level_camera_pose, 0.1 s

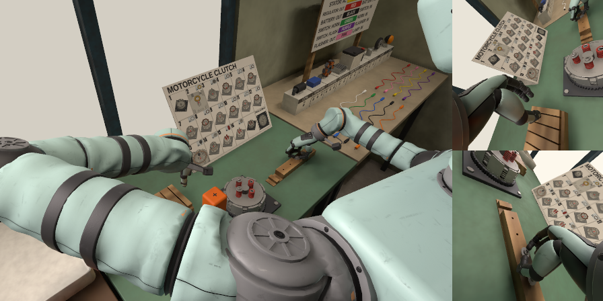R 293 685 772, 0 100 0, -99 0 14, 6, tips 14 26 90, 15 52 91, 6 37 54. L -76 558 535, 0 100 0, -1 0 -100, 28, tips 13 -19 104, 20 -59 106, 6 -59 105. Base. Camera 709, 4 65 76, 100 -6 0
R573671443500600500401500514006t500500500i500500500m500500500 L481640384500600500499500400028t500500500i500500500m500500500 B500500500

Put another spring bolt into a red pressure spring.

R573668442500600500401500513003t501502499i500497499m500501499 Lt500501500
